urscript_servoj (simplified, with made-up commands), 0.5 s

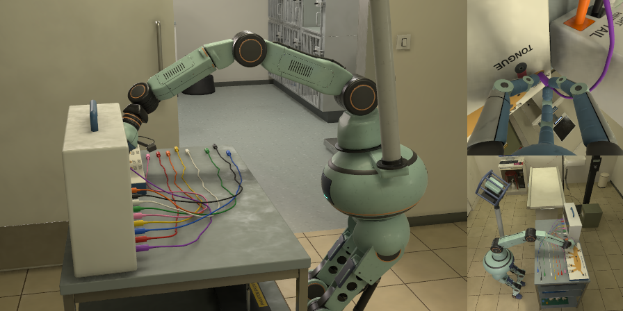R joints -9 52 59 54 42 -84, 719 257 69, 37 62 -69, 39 57 72, 14, tips 0 -19 147, 10 9 147, -8 10 147. Torso joints 273. Base. Camera 329 1868 621, 2 -95 -30, -100 -1 -1
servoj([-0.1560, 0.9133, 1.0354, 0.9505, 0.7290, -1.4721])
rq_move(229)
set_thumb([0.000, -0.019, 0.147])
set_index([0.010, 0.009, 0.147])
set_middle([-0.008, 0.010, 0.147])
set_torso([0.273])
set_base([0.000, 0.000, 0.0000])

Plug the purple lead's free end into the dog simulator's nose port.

servoj([-0.1577, 0.9219, 1.0290, 0.9350, 0.7309, -1.4590])
rq_move(251)
set_index([0.000, 0.003, 0.143])
set_middle([-0.001, 0.003, 0.143])
